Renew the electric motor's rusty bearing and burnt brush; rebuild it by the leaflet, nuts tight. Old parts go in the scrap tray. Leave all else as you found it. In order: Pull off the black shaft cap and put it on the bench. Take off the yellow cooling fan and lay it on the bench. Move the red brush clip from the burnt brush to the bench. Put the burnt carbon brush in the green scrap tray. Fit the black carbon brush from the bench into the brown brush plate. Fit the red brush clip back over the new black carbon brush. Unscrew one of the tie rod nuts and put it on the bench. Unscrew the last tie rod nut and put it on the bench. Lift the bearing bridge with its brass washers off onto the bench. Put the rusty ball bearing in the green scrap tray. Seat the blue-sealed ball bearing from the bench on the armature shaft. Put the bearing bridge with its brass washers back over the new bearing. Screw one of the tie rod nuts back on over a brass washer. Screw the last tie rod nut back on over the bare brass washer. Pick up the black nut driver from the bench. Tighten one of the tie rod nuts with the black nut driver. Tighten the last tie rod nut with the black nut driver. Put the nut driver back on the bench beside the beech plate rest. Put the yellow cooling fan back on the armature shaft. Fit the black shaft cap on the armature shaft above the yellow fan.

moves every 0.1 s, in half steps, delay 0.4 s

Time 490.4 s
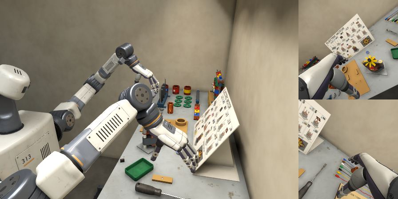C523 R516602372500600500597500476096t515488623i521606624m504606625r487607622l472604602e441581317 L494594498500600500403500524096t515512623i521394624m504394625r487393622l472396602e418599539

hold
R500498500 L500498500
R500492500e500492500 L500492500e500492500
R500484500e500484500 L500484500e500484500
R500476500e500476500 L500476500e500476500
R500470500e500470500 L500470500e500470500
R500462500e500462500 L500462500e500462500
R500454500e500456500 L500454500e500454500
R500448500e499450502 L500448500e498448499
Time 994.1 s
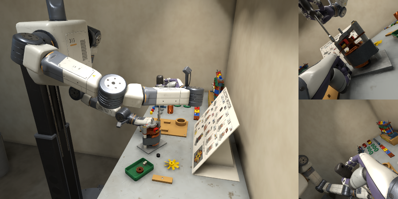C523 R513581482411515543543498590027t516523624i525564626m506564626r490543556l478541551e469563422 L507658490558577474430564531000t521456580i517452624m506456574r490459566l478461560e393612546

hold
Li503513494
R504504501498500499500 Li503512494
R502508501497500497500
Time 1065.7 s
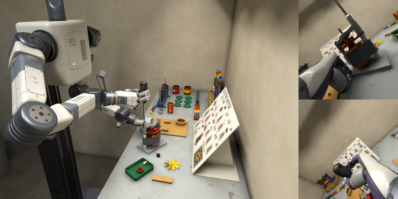C523 R493585466564510576576506435025t517523625i525563626m509563626r490543556l478541551e423569369 L506659491558577474430564531000t521456580i517449625m506456574r490459566l478461560e392612546

R504506506499526502500
R507506505501520503500t505546478i495479492m496475487
R507506503502514501500
R507508503502510501500
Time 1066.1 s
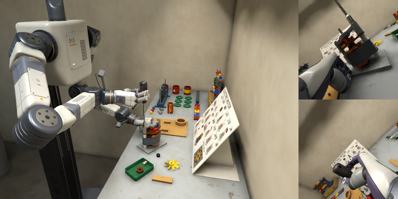C523 R493585466572510568568506427025t517523625i526563626m509564626r490543556l478541551e426575373 L506659491558577474430564531000t521456580i517449625m506456574r490459566l478461560e392612546

R507508505501510503500
R507508505501510503500
R507508505501508503500
hold
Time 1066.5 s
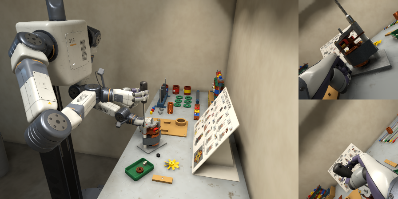C523 R493584466580510560560506420025t516524625i524564626m506564626r490543556l478541551e428580378 L506659491558577474430564531000t521456580i517449625m506456574r490459566l478461560e392612546

R507508503501502503500
hold
hold
R511508500503490503500t505543481i496479492m499476487
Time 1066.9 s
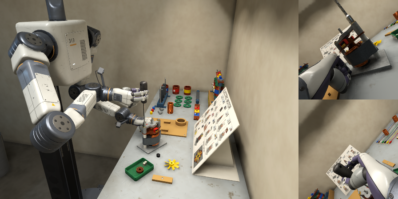C523 R493584466582510556555506417025t516524625i524564626m506564626r490543556l478541551e429582381 L506659491558577474430564531000t521456580i517449625m506456574r490459566l478461560e392612546

R514506497505480504500t504539484i497482494m499478489
R512502496503482503500t504536486i498483494m500480490
R509498499t504534488i498485495m500481491 Li499502499
R508488501t503532489i497486495
R508484501502496501500t503531490i497487496m498482492
